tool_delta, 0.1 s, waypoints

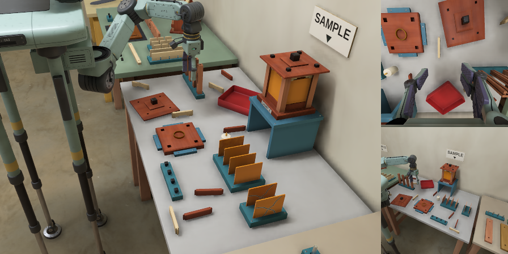R 10 662 1283, -1 100 0, -27 -1 96, 72. Base. Camera 859, 1 59 81, 100 -2 0

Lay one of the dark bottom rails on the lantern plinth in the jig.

R461454534501499497460 B500499500
